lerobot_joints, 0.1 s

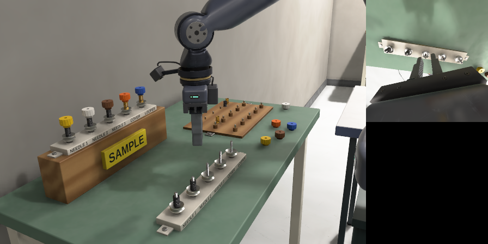R joints -38 44 73 0 63 11, 469 319 115, 0 0 -100, 45 -90 0, 22. Torso joints 529. Base. Camera 123 930 410, 50 -80 -35, -86 -51 -5
{"j1.pos": -37.9, "j2.pos": 43.8, "j3.pos": 73.1, "j4.pos": 0.1, "j5.pos": 62.8, "j6.pos": 11.4, "grip.pos": 20, "t1.pos": 529.2, "forward.pos": 0.0, "left.pos": 0.0, "turn_left.pos": 0.0}

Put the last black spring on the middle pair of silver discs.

{"j1.pos": -32.1, "j2.pos": 42.1, "j3.pos": 77.1, "j4.pos": 0.1, "j5.pos": 60.5, "j6.pos": 2.6, "grip.pos": 20, "t1.pos": 529.2, "forward.pos": -0.1, "left.pos": 0.0, "turn_left.pos": 0.0}
